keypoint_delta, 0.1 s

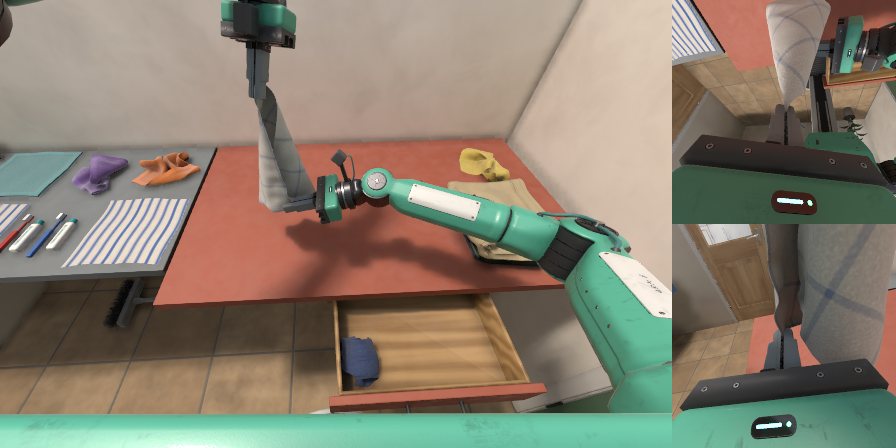R -109 440 448, -97 25 -1, -1 1 100, 2. L -139 199 490, -15 91 -39, 94 0 -35, 2. Base. Head 0 48. Camera 1444, 0 75 66, 100 0 0

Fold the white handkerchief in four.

R504485492506521506506521497 L495502500503499501511499496 B500500500 E500500
